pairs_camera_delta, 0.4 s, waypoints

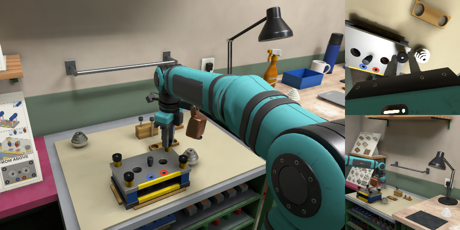R -15 89 884, -4 89 45, 46 -39 80, 29. Camera 601, 4 -89 -45

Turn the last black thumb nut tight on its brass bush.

position x=+0 y=+0 z=+0 rotation rx=-1.1 ry=+24.7 rz=+12.5 grip=+15
